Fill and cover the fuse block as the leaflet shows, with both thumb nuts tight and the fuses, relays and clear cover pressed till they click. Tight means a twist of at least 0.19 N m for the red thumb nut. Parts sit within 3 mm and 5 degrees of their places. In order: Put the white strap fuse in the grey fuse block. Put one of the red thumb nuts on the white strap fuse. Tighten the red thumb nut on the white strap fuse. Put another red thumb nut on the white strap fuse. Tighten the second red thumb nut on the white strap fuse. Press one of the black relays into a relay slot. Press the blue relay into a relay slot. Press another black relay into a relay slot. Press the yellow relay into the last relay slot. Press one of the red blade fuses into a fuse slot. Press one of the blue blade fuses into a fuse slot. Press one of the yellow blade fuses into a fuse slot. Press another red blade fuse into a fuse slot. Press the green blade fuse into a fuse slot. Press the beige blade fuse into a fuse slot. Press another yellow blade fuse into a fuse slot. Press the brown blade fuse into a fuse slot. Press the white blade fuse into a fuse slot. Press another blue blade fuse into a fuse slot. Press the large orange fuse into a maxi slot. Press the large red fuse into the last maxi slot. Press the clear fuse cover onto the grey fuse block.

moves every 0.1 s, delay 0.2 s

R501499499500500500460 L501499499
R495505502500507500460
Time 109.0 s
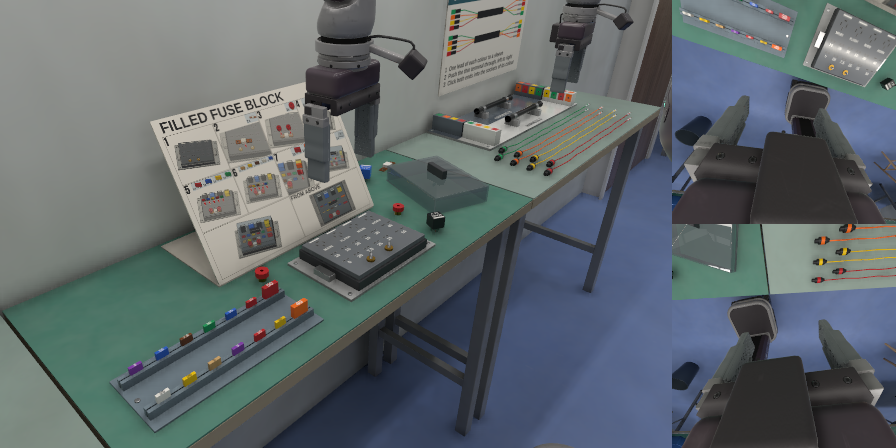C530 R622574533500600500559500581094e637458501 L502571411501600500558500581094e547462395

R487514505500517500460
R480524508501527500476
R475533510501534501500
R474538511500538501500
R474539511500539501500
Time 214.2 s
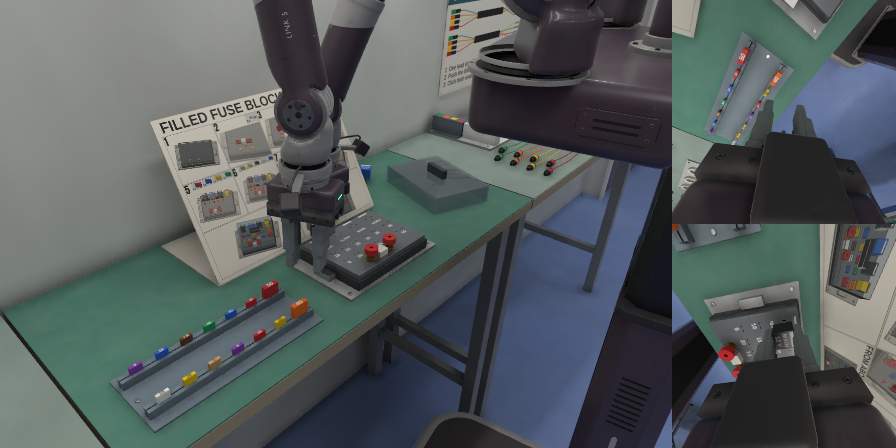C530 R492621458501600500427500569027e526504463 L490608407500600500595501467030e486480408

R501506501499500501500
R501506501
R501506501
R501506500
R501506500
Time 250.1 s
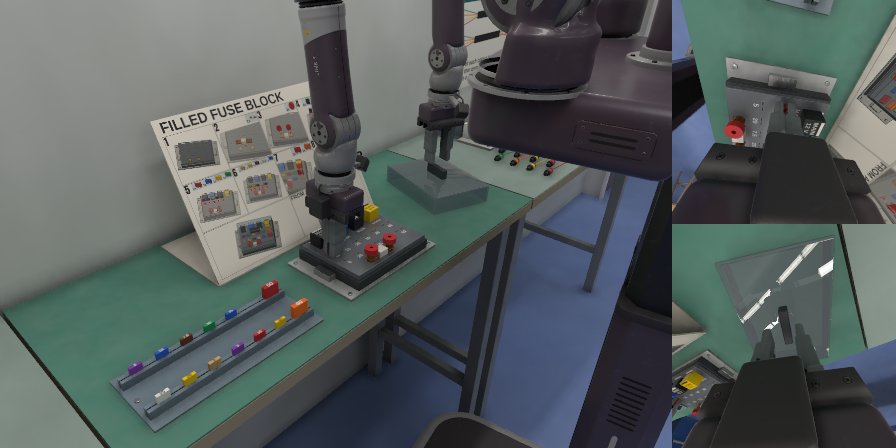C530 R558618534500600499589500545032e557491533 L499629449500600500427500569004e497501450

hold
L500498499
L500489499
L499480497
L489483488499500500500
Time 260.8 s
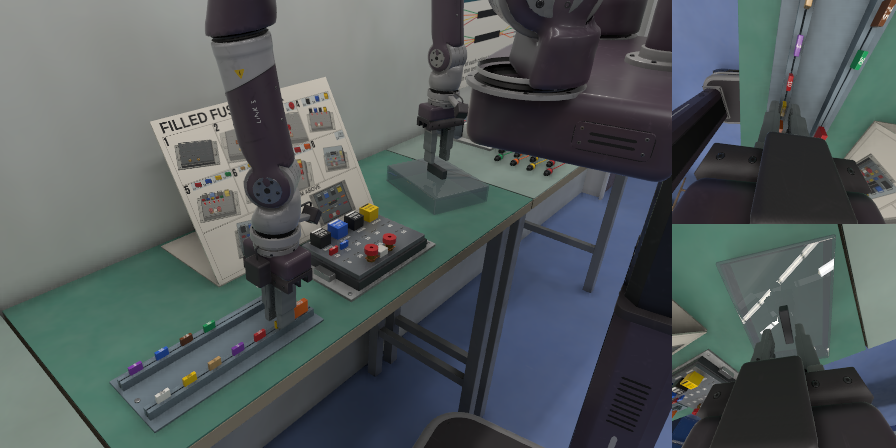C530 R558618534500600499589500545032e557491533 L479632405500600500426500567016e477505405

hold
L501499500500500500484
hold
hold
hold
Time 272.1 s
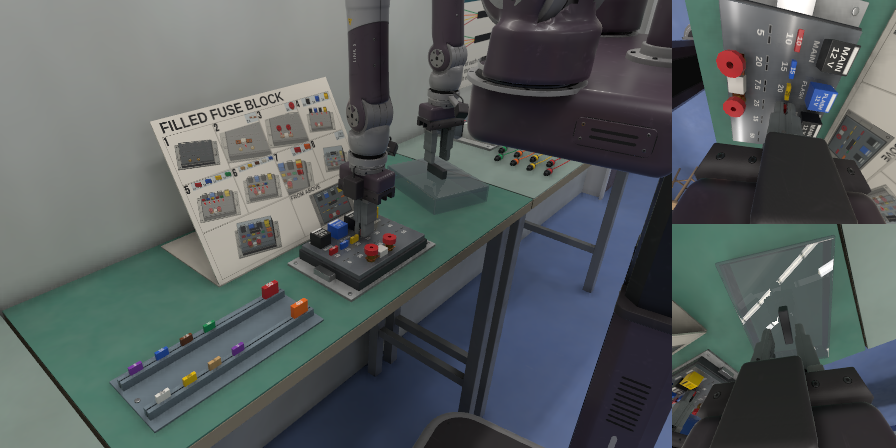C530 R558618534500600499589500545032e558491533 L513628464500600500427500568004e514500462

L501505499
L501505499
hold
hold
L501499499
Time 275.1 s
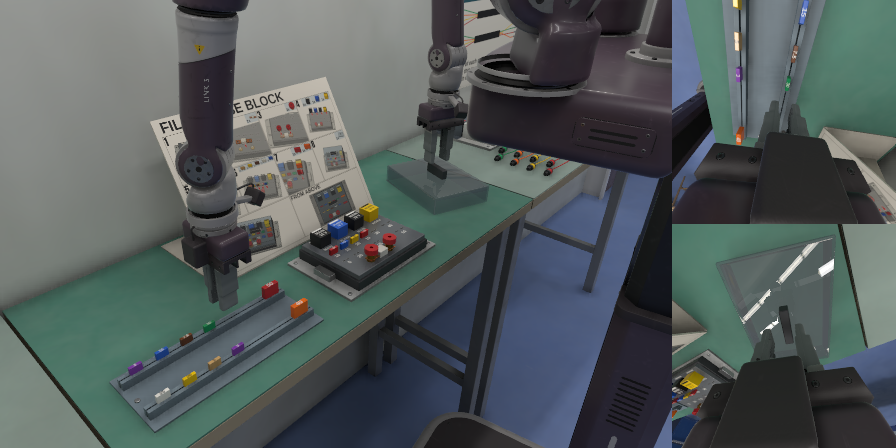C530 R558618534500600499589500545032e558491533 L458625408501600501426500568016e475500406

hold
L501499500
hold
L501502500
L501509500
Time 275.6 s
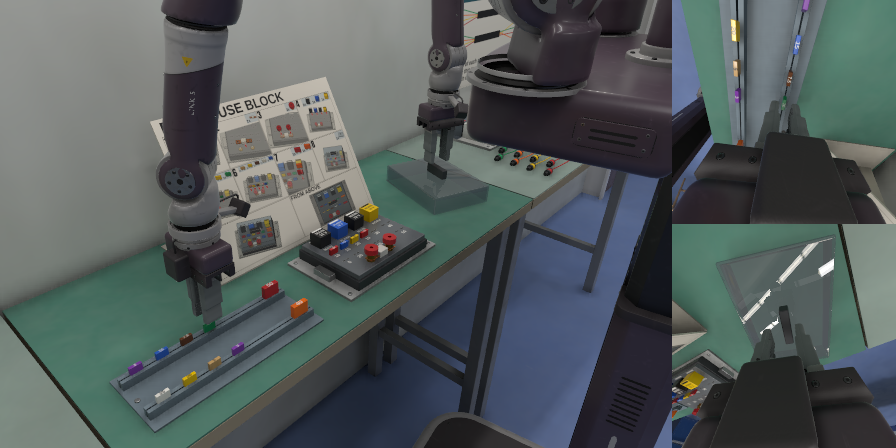C530 R558618534500600499589500545032e558491533 L453627402500600500427500568016e474503401

L501514500
L501512500
L501508500
hold
hold
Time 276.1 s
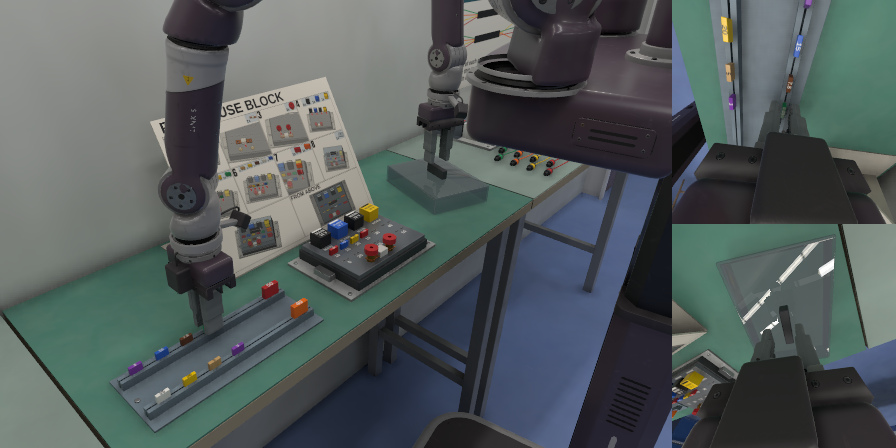C530 R557618534500600499589500545032e558491533 L453633402500600500427500568016e474508401

hold
L501499500500500500484
hold
hold
hold
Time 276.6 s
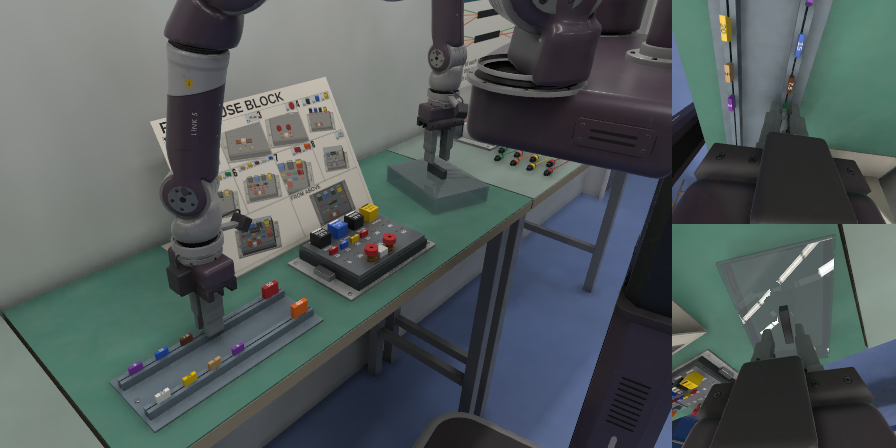C530 R558618534500600499589500545032e558491533 L453633403500600500427500568004e474509401

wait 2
L501488500
L502479502
L512481511
L523487522
L531490530
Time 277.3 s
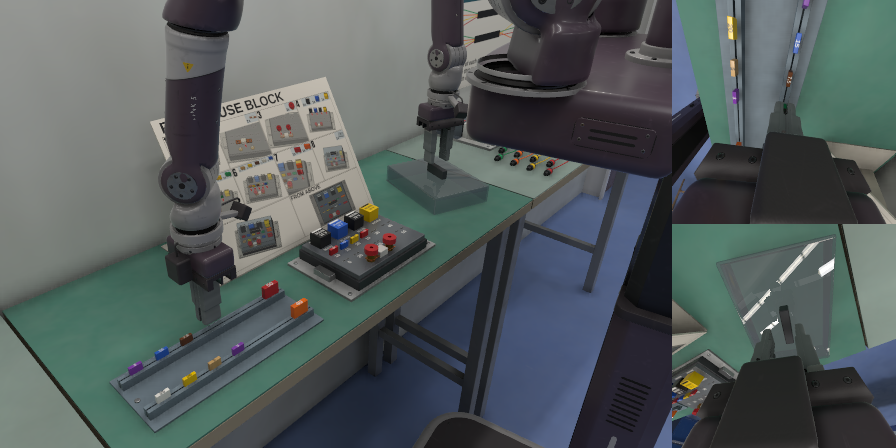C530 R557618534501600499589500545032e558491533 L454628403500600500427500568004e474504402

L534492534500500500500
L535494535
L536494535
L536495535
L534495535
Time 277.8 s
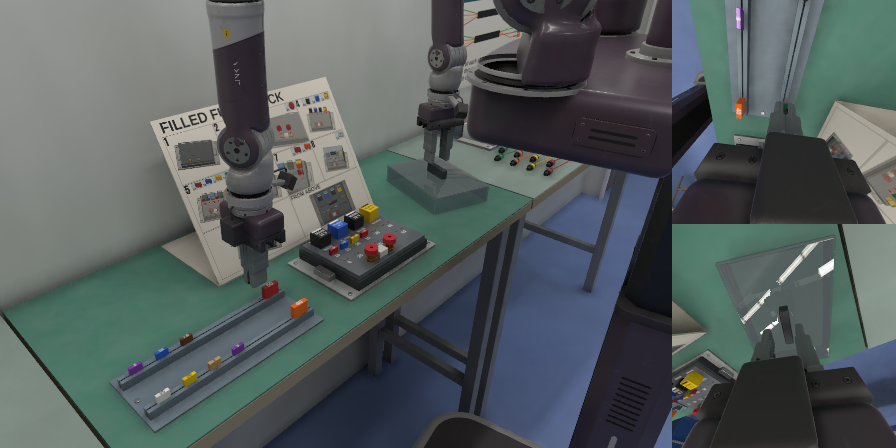C530 R558618534501600499589500545032e558491533 L469624419499600500427500568004e478497417

L535495536
L535496536
L535496535
L536496535
L536497535
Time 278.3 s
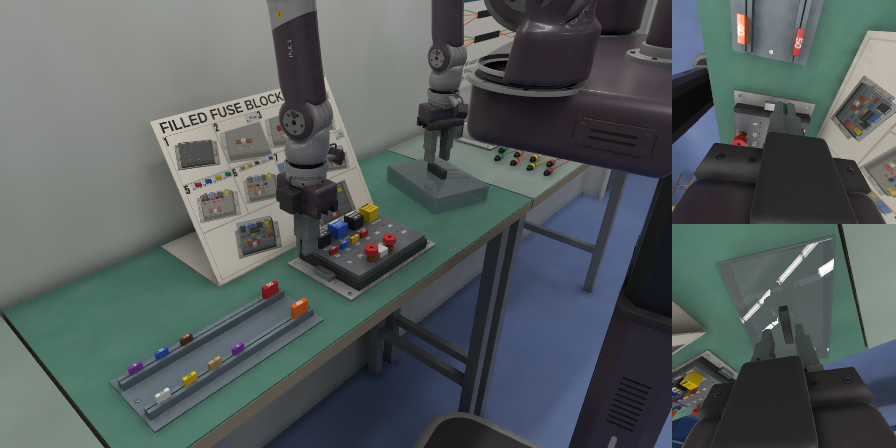C530 R558618534500600499589500545032e558491533 L490621440499600499427500568004e489494439

L535497535
L535498535
L535499535501501499500
L532501532
L527504527501500499500
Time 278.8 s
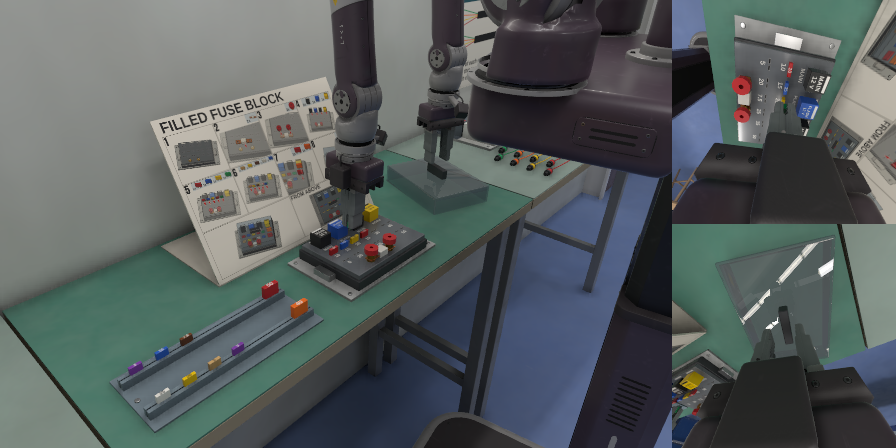C530 R558618534500600499589500545032e558491533 L509620460499600499427500568004e508492459

L515509515
L504513504
L499509500
hold
hold
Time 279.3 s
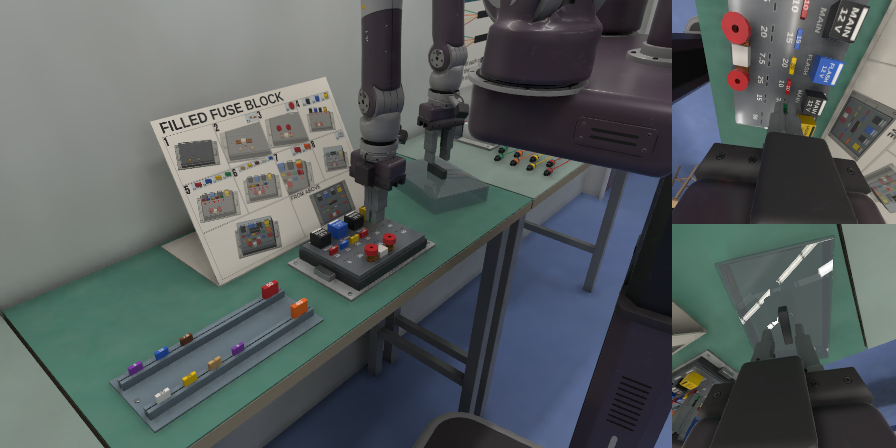C530 R558618534500600499589500545032e558491533 L518624469500600499427501568004e520496467

hold
hold
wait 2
L500499498
L500499498
hold
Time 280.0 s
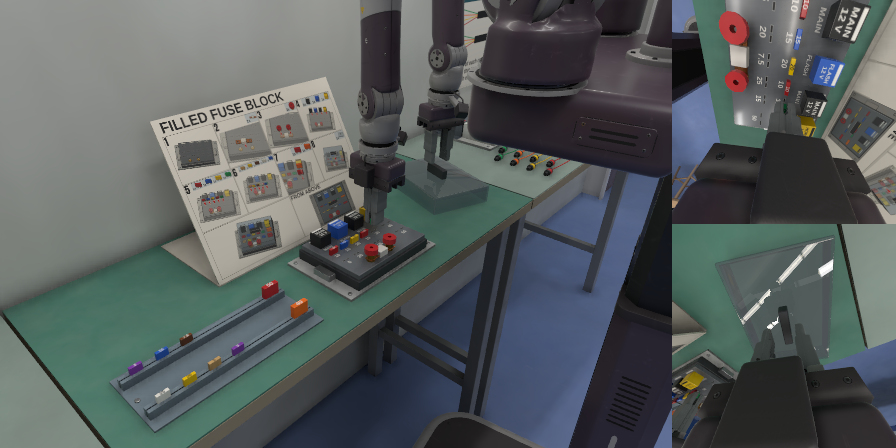C530 R558618534500600499589500545032e558491533 L518624469500600500427500568004e519497467

hold
L500503499
L500508499
L500510499
L500508499
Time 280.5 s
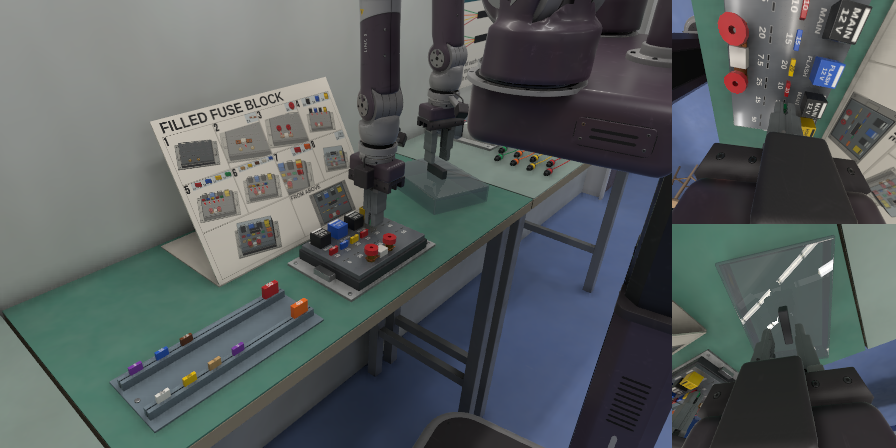C530 R558618534500600499589500545032e558491533 L518625469500600500427500568004e519497467

L500506499501500500500
L500506499
hold
L500505499
hold
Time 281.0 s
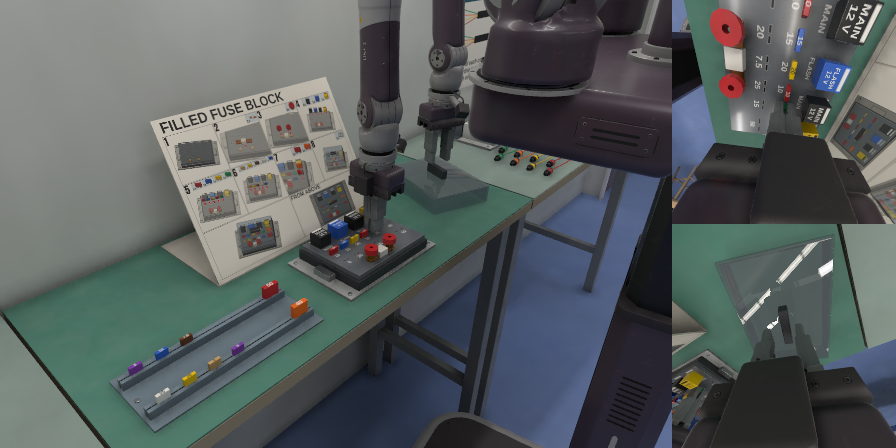C530 R558618534500600499589500545032e558491533 L518628469500600500427500568004e519501467

L500503499
L500504499
hold
hold
hold
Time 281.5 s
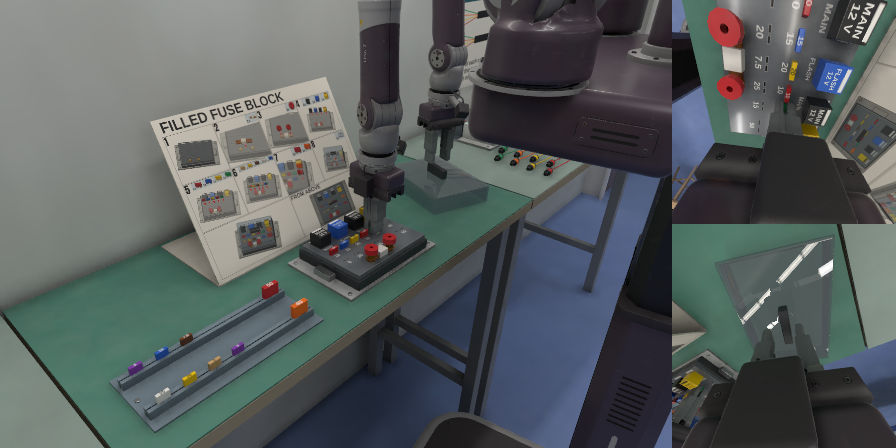C530 R558618534500600499589500545032e558491533 L518629469500600500427500568004e519502467

L500499499
L500499499500500500510
L500499499500500500508
hold
hold
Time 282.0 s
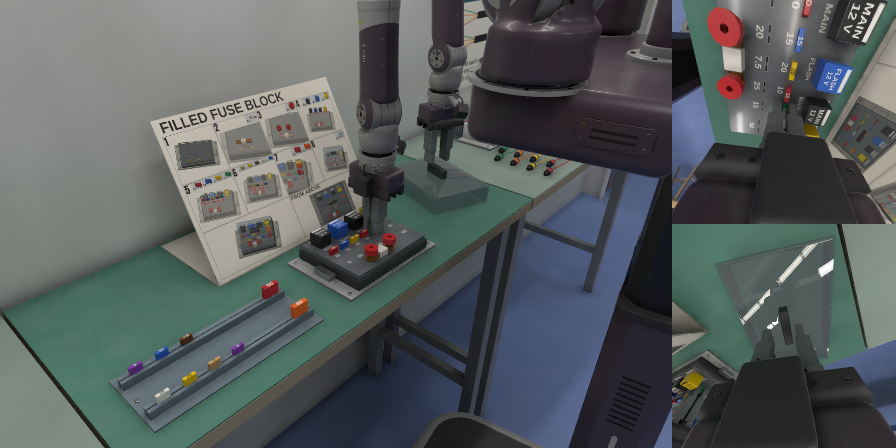C530 R558618534500600499589500545032e558491533 L518629469500600500427501568009e519501467

L500497499
L500488499
L499480496
L491484484
L481491471500500500504
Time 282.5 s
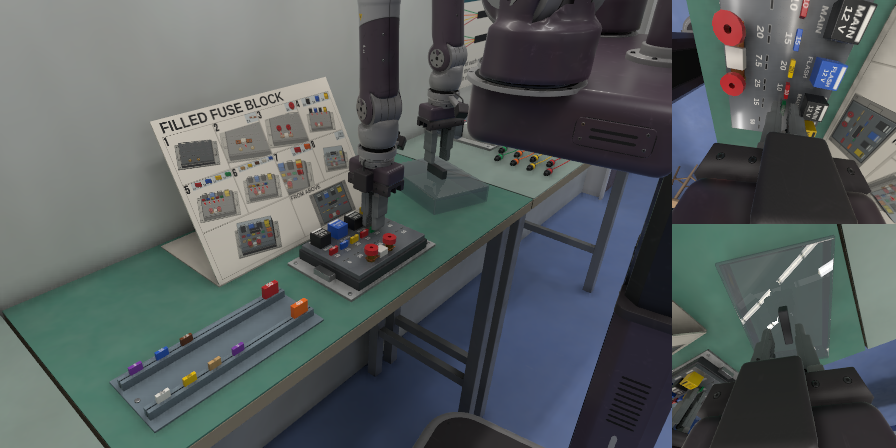C530 R558618534500600499589500545032e558491533 L518625469500600500427500568012e519499467

L475496463
L472498459
L471499457
L471500456
L472501456499499501500
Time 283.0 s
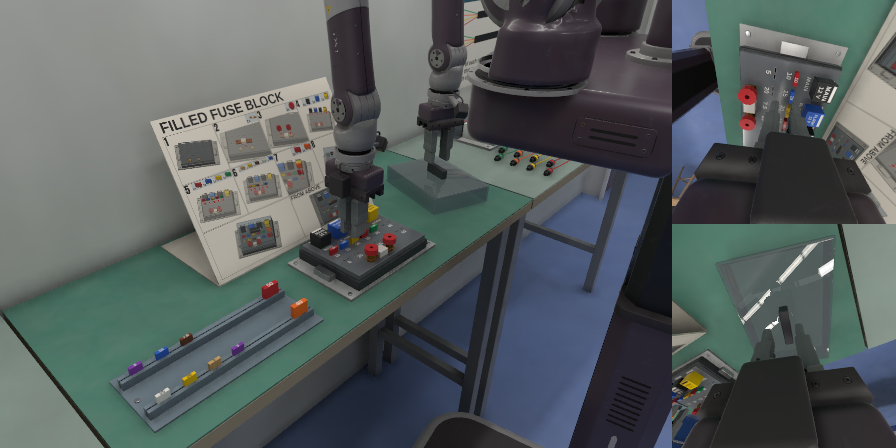C530 R558618534500600499589500545032e558491533 L506622452501600501427500568016e505494456

L471501457
L471501457
L471501457
L471501457
L472502457
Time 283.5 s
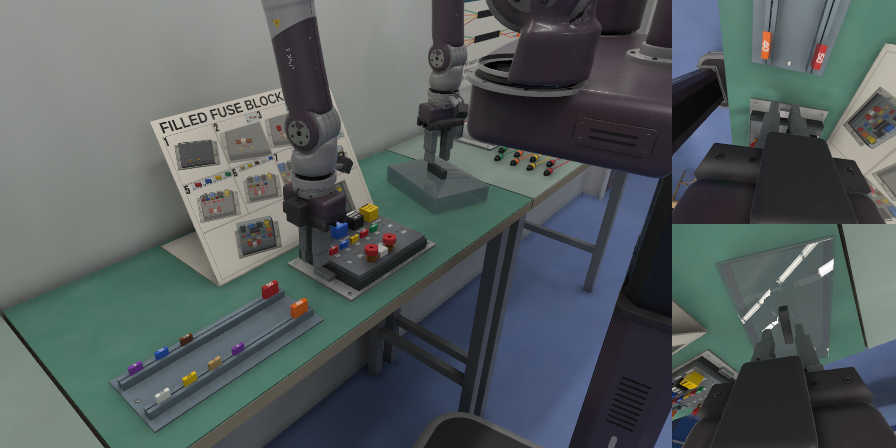C530 R558618534500600499589500545032e558491533 L490622429501600501427500568016e487495433

L471502457
L471502457
L472502458
L471502458
L471503458
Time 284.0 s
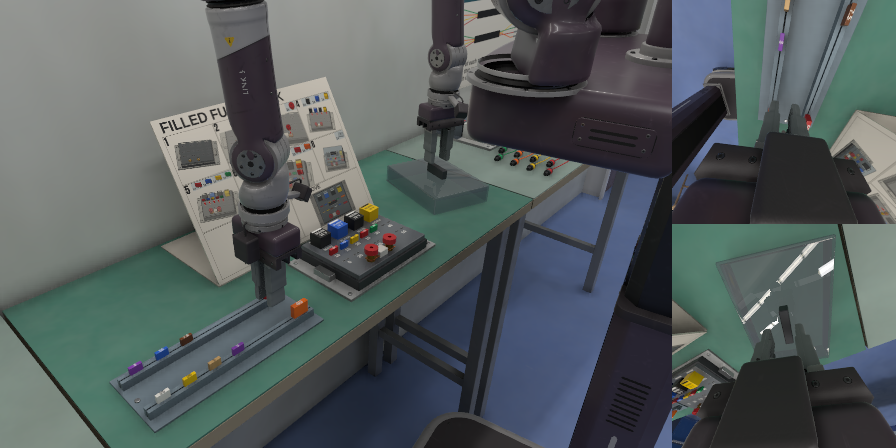C530 R558618534500600499589500545032e558491533 L476623408501600501426500568016e478496407

L471504459
L475505466500499501500
L483506474
L492503486
hold
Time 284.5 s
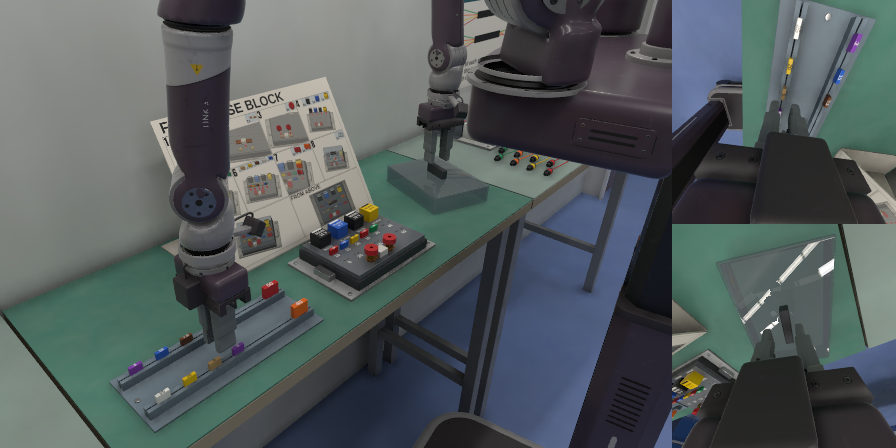C530 R557618533500600499589500545032e558491533 L460626385501600501426500567016e476500388

hold
L502499500500500500500
L501499500
hold
hold
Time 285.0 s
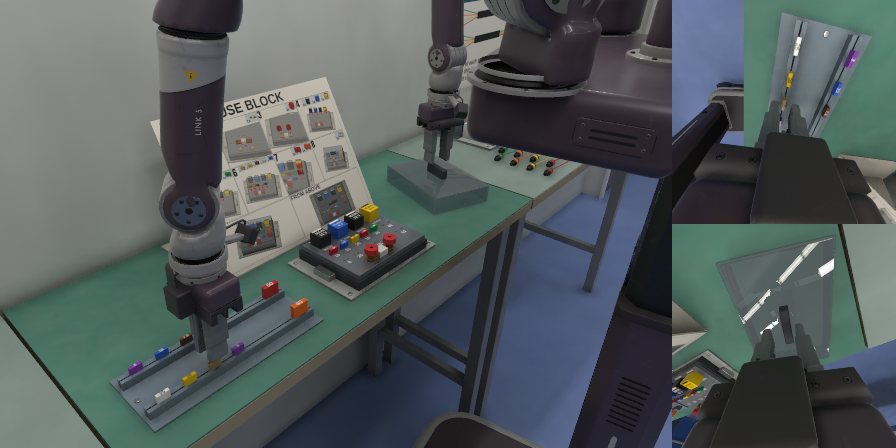C530 R557618534500600499589500545032e558491533 L458627383500600500426500567016e476502385

hold
L502499501
hold
hold
hold
L502508501500501500500
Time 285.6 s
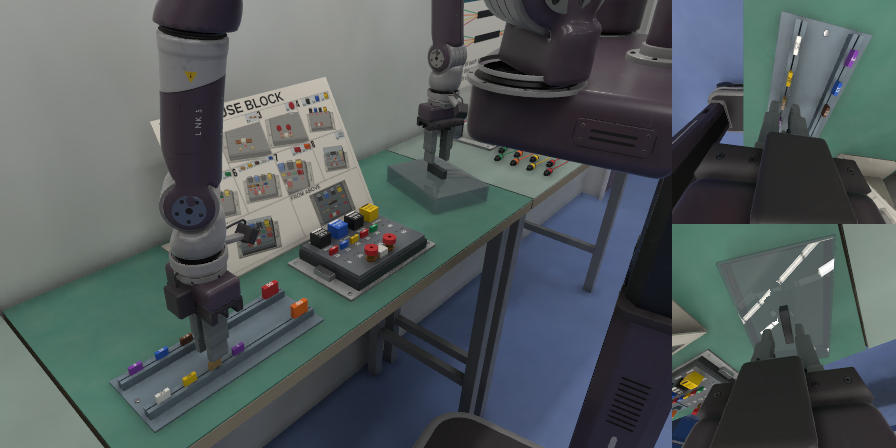C530 R557618534500600499589500545032e558491533 L458627383500600500426500567016e476502386

L502515501
L501514500
L501509500
L501504500
hold
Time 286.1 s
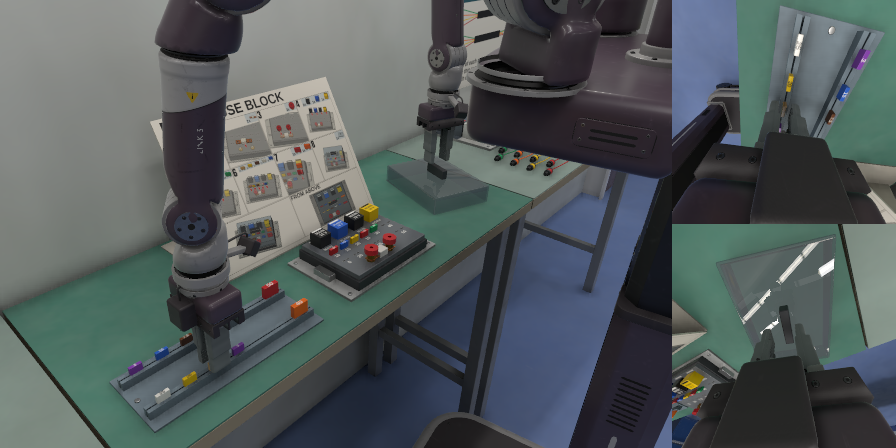C530 R557618534500600499589500545032e558491533 L459633383501600500427500568016e476507386

hold
L501499500500500500484
L501499500
hold
hold
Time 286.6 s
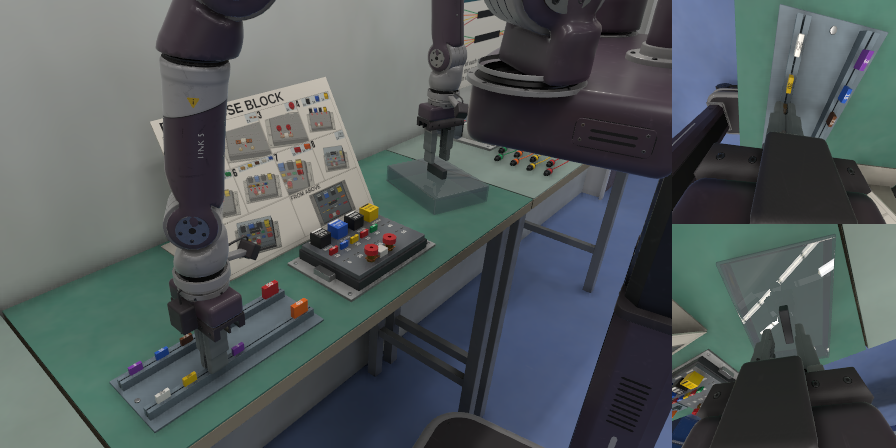C530 R558618534500600499589500545032e558491533 L459633383501600500427500568004e476508386

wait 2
L501488500499500501500
L503478502
L512478514
L521483527
L528488537
L532492542
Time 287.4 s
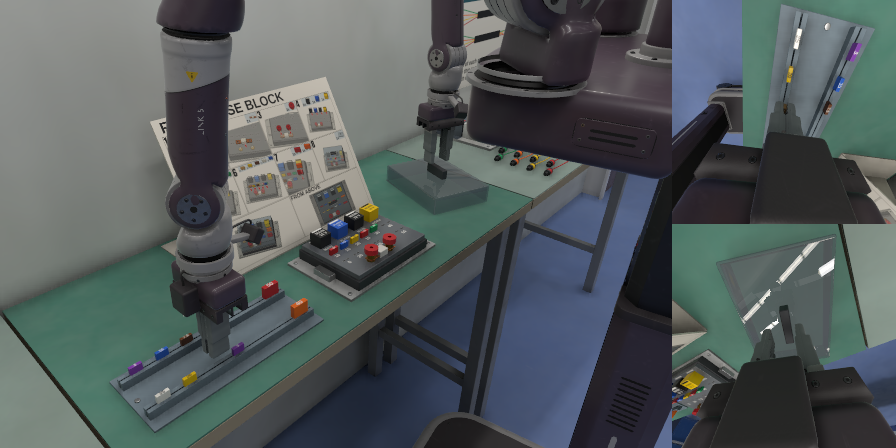C530 R557618533501600499589500545032e558491533 L459627384499600499427500568004e476501388

L535495544
L537496544
L535497544501501500500
L534498544
L535499544
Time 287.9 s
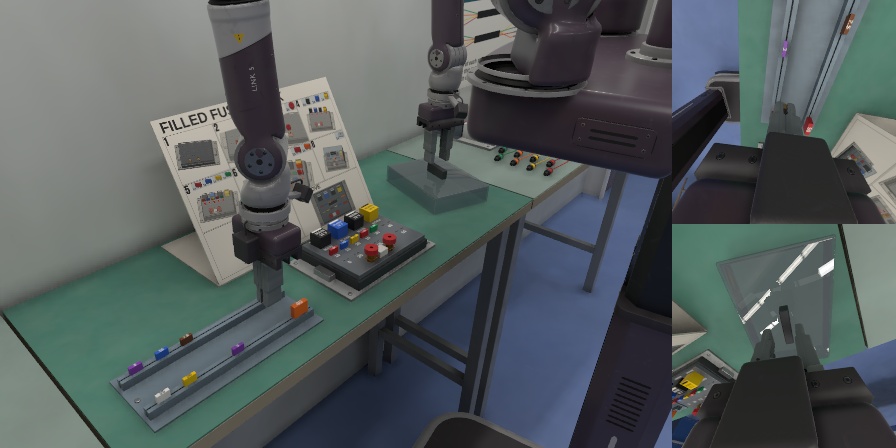C530 R557618534501600499589500545032e558491533 L478622408499600498427501568004e479495409

L535500545
L534502544
L533503542
L527504535
L520506525
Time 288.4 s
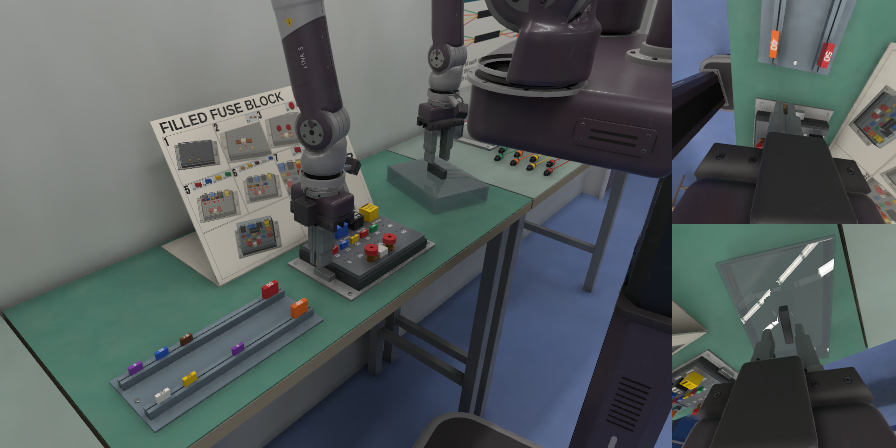C530 R558618534500600499589500545032e558491533 L496622432499600498427500568004e491495437

L511504512
L504501503501500499500
Le541501458
Le541501458
Le542501458
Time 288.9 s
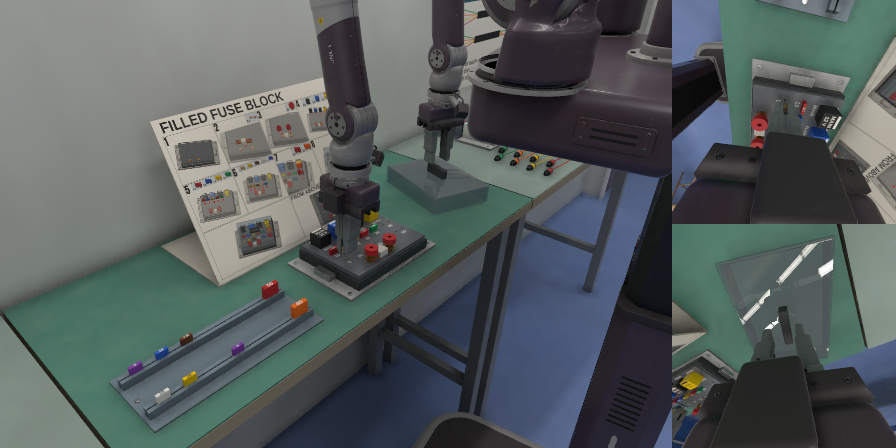C530 R558618534500600499589500545032e558491533 L505624444499600499427500568004e500497449

Le542501458
Le542501459
Le542501458
Le542501458
L500500499e542501458
hold
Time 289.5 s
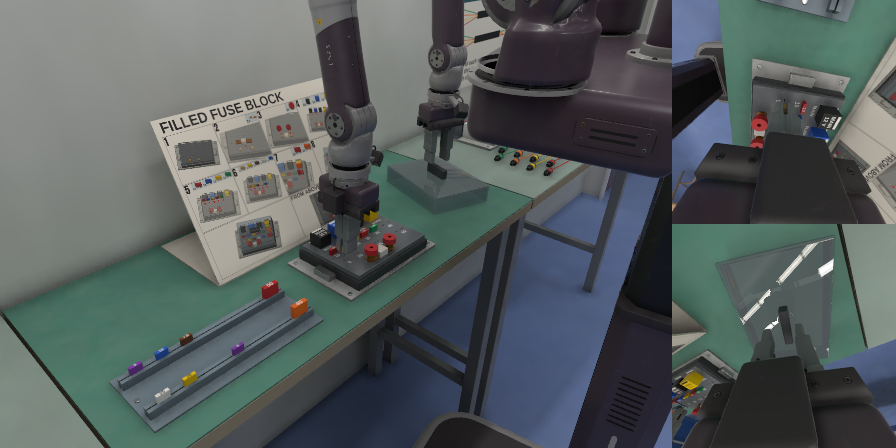C530 R558618534500600499589500545032e558491533 L505624444500600499427500568004e500497449

L503495496
Le526502475
Le517504484
Le516504485
Le517504485
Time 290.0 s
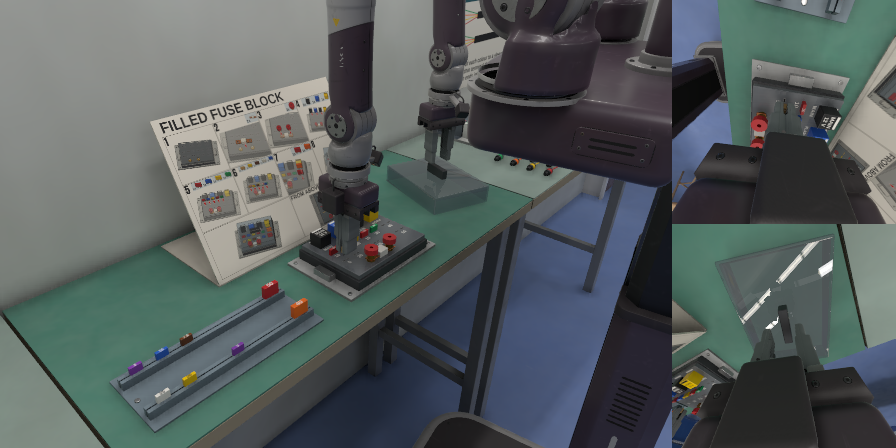C530 R558617533500600499589500545032e558491533 L505624444500600500427500568004e510497439

Le517504485
Le517504485
hold
hold
L501503499
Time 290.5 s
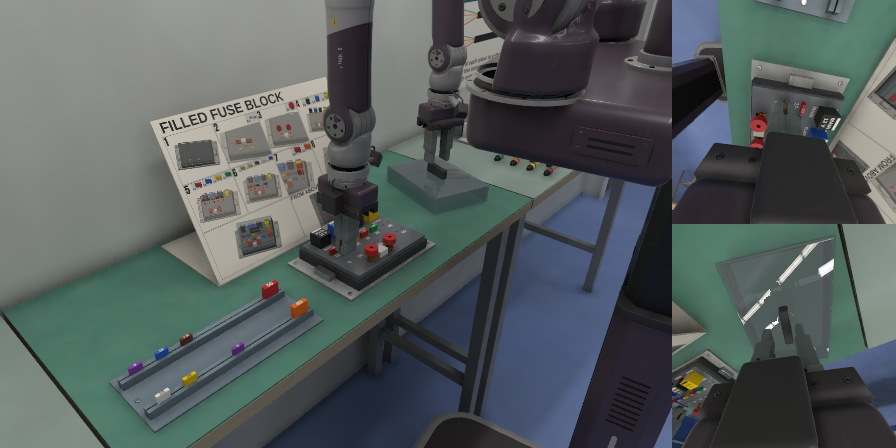C530 R558618534500600499589500545032e558491533 L504624444500600500427500568004e510497439

L501508499
L501510499
L500508500
L501507499
hold
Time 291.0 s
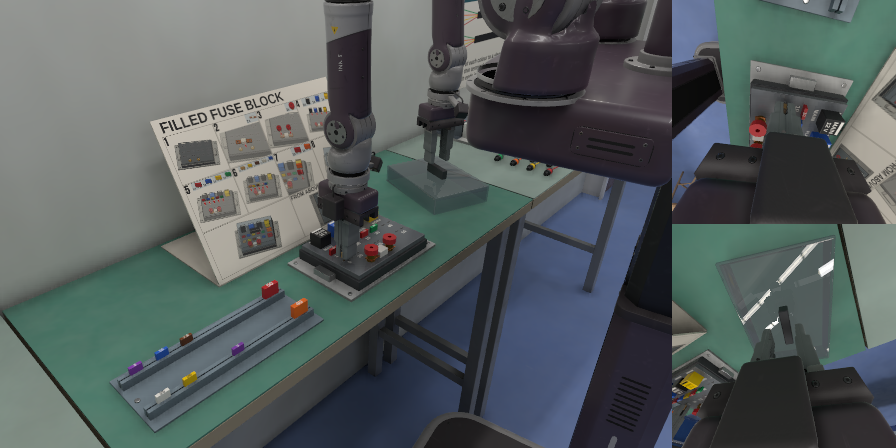C530 R558618534500600499589500545032e558491533 L505627444500600499427500568004e509500440

hold
L500505499
hold
L500504499
hold
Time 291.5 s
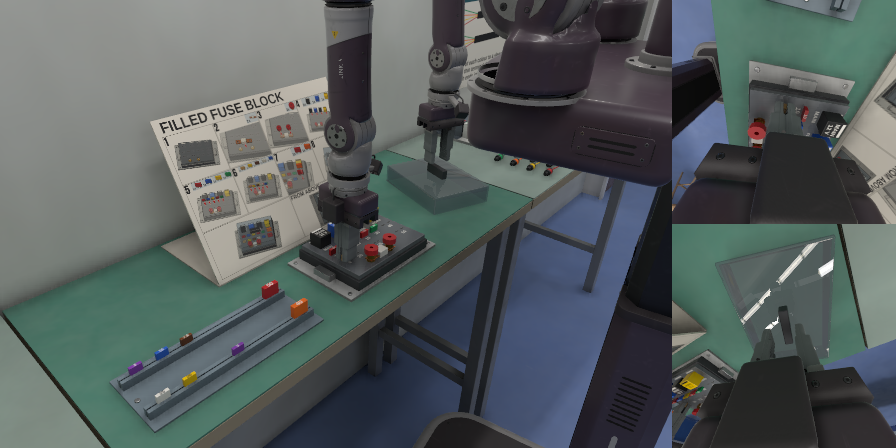C530 R558618534500600499589500545032e558491533 L505629444500600499427500568004e509502440

hold
hold
L500499499
L500499499501500500510
L501499499501500500508
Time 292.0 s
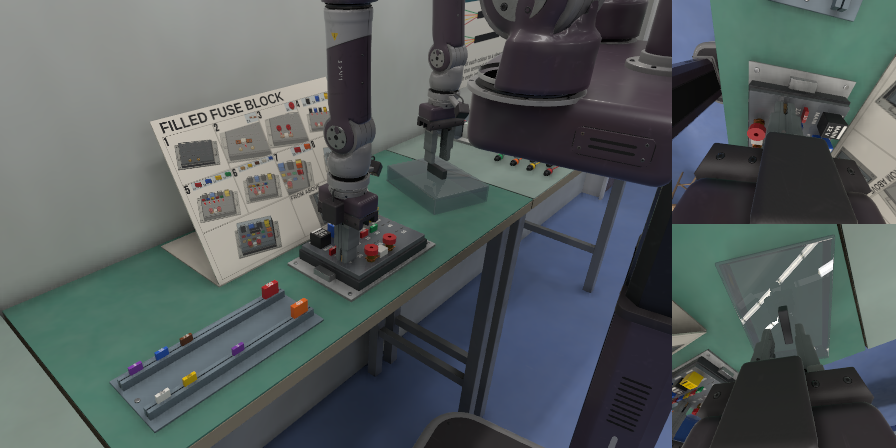C530 R558618534500600499589500545032e558491533 L505629444500600499427500568004e509502440

L501499498
L501499498500500500500
L501498499
L500489499e506491495
L498480497e511484485
